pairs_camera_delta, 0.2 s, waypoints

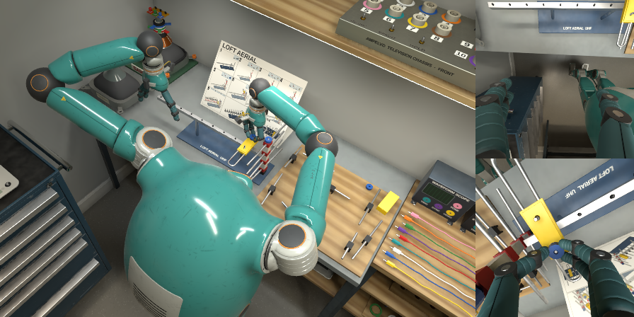R 58 -84 1393, -6 61 79, -49 -71 51, 14, tips 0 -16 144, 12 14 146, -12 16 146. L -256 -171 1201, -6 62 78, 80 50 -33, 126, tips 0 75 145, 12 -74 147, -12 -74 147. Base. Camera 1186, 6 -62 -78

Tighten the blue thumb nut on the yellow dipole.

R: position x=+1 y=-1 z=-1 rotation rx=-2.1 ry=+15.9 rz=+20.3 grip=-14 thumb thumb_x=+0 thumb_y=+22 thumb_z=-11 index index_x=+0 index_y=-17 index_z=-7 middle middle_x=+0 middle_y=-19 middle_z=-9 | L: position x=+0 y=+0 z=+0 | base forward=+0 left=+0 turn_left=+0.0
